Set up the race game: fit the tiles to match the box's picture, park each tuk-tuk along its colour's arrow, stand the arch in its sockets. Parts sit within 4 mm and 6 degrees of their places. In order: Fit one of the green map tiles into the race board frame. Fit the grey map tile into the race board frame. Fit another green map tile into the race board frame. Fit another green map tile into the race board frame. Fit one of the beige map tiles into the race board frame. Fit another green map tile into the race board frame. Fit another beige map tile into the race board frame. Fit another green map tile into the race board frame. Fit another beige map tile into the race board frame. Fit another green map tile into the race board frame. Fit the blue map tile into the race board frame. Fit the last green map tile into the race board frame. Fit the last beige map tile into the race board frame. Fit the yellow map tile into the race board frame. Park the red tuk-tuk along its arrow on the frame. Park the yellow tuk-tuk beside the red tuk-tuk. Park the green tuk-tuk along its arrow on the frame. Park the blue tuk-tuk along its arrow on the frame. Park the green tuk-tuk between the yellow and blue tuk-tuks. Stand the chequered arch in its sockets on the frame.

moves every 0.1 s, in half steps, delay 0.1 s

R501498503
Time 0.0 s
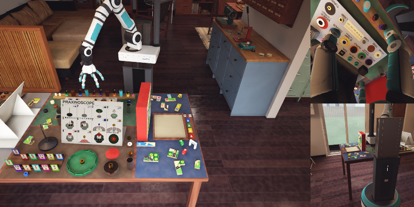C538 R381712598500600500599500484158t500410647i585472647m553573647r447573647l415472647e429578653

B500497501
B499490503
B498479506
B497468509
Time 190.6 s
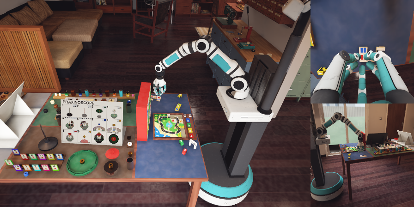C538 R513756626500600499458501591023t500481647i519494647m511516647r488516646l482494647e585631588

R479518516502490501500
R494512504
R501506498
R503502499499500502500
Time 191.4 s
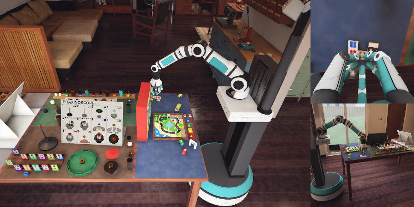C538 R508760632500600500450500586023t500481647i519494647m511516647r488516646l482494647e581639591

R501498496
hold
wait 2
R501508498
R501520496
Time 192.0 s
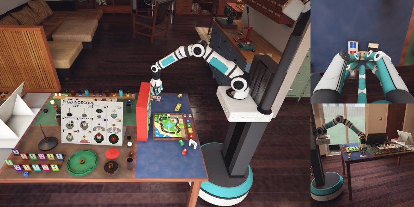C538 R508760631500600500450500586023t500481647i519494647m511516647r488516646l482494647e581639591

R501530496
R503532499t500502500i499501500m499499500r501499500l502500500
R503526499t500505500i495502500m497496500r503497500l505501500
R503516499
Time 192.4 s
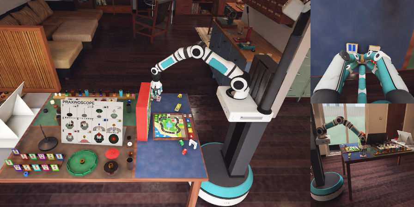C538 R508766631500600500450500586023t500481647i518494647m511516647r489515646l482494647e580642592

Rt500505500i495502500m497496500r503496500l505502500
R500502500t500505500i495502500m497496500r503496500l505502500
Rt500505500i495502500m497496500r503496500l505502500
Rt500505500i494502500m497495500r503496500l506502500
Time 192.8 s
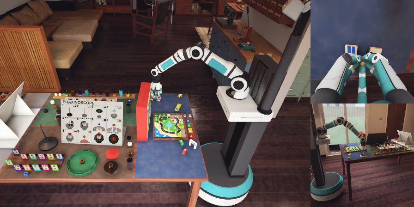C538 R508768631500600500450500586012t500487647i513496647m508511647r492512647l487496647e579644592

R503498499t500503498i496501497m497496497r502497498l504501497
Rt500507495i489503493m493491493r506491494l511504493
R502498501t500512492i483505488m489485488r510486489l517506488
R502482501t500513492i482506488m489484487r511485488l519506487
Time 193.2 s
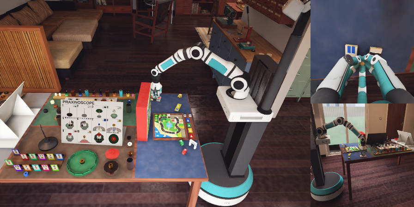C538 R508768631500600500450500586008t500489647i511497647m507510647r493510647l489496647e579644592

R503466497
R510448485
R521442467500498500500r510486489
R537446443500496500500m489485488
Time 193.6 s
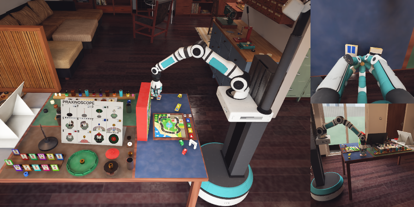C538 R509763630500600500450500586007t500489646i511497646m507509646r493509646l490496647e581639591

R552460421501496498500
R561474408500494500500
R564486400500490500500
R567494397498488499500
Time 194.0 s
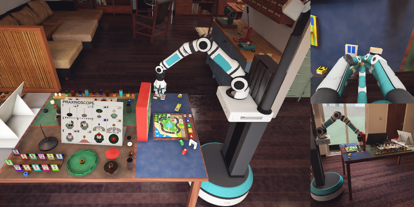C538 R518754615500600500447500585007t500489646i510497646m507509646r493509646l490496647e588624582

R567498397498488499500
R566498399498488499500
R565498398500488500500
R565498398500490500500
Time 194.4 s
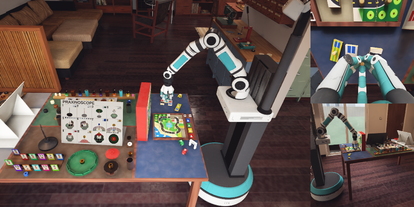C538 R531753593500600500439500580007t500489646i510497646m507509646r493509646l490496647e595613571

R566502401498490499500
R560512410498492499500
R551524423498494499500
R533534453
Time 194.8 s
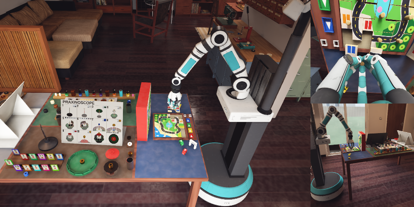C538 R544755572499600500434499575007t500489646i510497646m507509646r493509646l490496647e601607562

R516538480
R505530498
R502516501
R502506501
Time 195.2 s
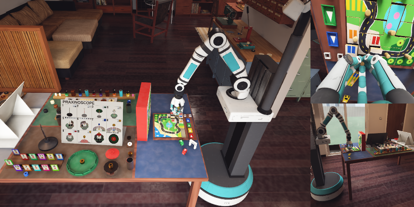C538 R548762565500600500433500574007t500489646i510497646m507509646r493509646l490496647e597610559

R502500501
hold
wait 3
R501500503
hold
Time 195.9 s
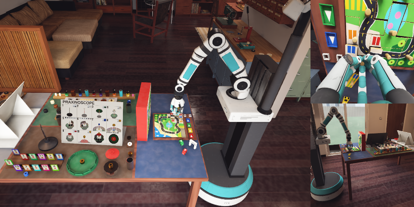C538 R548763565500600500433500574007t500489646i510497646m507509646r493509646l490496647e596610559

R501498503
hold
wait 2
R502500501501496498500
R502502501503494499500
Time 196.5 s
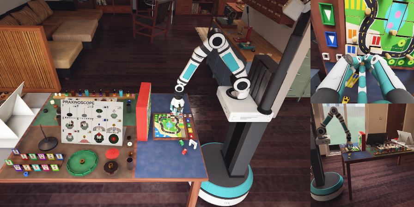C538 R548763565500600500433500574007t500489646i510497646m507509646r493509646l490496647e596610560

R502510501
R502516501
R502514501
R502506501
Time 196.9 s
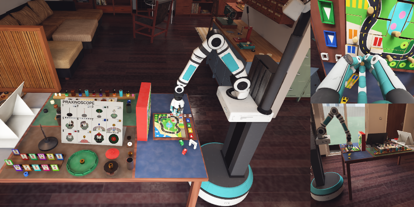C538 R548765565500600501431500572007t500489646i510497646m507509646r493509646l490496647e594612559

R502504501
R501502503
R502502501
R502502501
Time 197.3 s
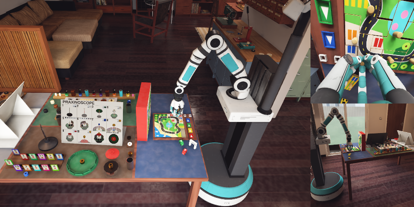C538 R548766565500600501431500572006t500489646i511497646m507509646r493509646l490496646e593612560

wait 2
Rt500506497i491502495m494493495r505493495l509504495
Rt500501500i499500500m500499500r500499500l501500500
Rt500499500i501500500m501500500r500501500l499500500
Rm500500499
Rt500499499i501500499m500501499r500500499l499500499
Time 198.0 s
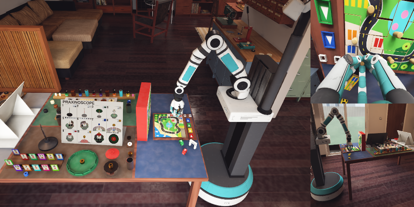C538 R548767565500600501431500572010t500488647i512496647m508510647r492511647l488496647e593613560

Rm501501499r499501499
Rt500497500i503499500m502502500r498502500l497499500
Rt500497500i503499500m502502500r498502500
Rt500497500i503499500r499501500l497499500
Rt500497500
R502490501i500500501
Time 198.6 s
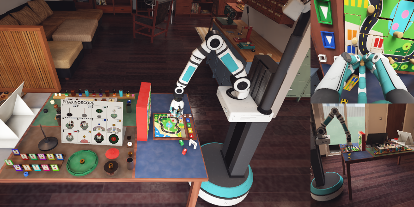C538 R548767565500600501431500572015t500485646i514496646m509512646r491513646l486495646e593613560

R502476501l500500501
R503458510i499500500m499500500r501499500l501501500
R507446526500498500500t500504498i494502496m496495497r504495497l507502496
R513452554498496499500i495501496r503496497l505502496
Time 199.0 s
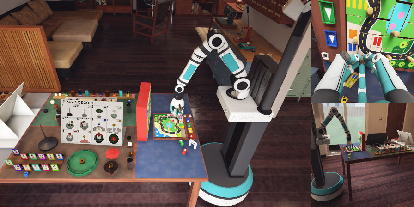C538 R548762566500600501431500572017t500483646i515495647m510513646r491512646l485495647e596610559

R520468587498494499500t500501500i500500499m500499499r500500499l500500499
R523484607500492500500t500496502i506498502m503505502r496505502l494498502
R524496612500490500500t500495502i507498503m504506503r496506503l493498503
R521508596500490500500m503505502
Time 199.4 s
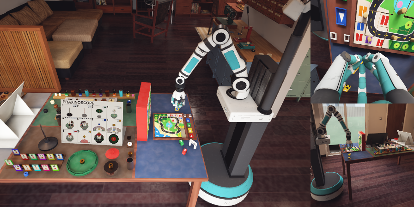C538 R552755582500600500428500569013t500484645i513495645m508511645r492511645l487495644e604606567

R515520566502492501500m502502501
R510522536r499501500
R505518515i501500500
R501510503500500500500
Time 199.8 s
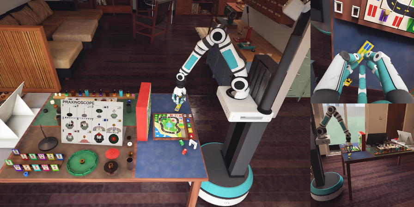C538 R556758597500600500424500565023t500481647i518494647m511515647r489516647l482494647e603608575

hold
hold
hold
hold
R502510501
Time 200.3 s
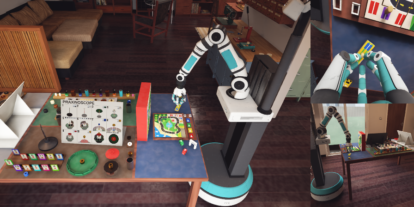C538 R555760597500600500424500565023t500481647i518494647m511515647r488516647l482494647e602609575

R503522499
R503530499
R502532501t500502500i498501500m499498500r501499500l502501500
R502526501t500505500i495502500m497496500r503496500l505502500
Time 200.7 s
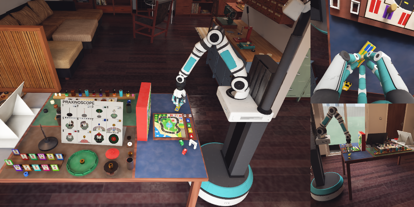C538 R556764597500600500424500565023t500481647i519494647m511515647r488516647l482494647e599612577

R502516501t500505500
R503508499t500505500i495502500m496495500r503496500l505502500
Rt500505500i495502500m496495500r503496500l505502500
Rt500505500i494502500m496495500r503496500l505502500
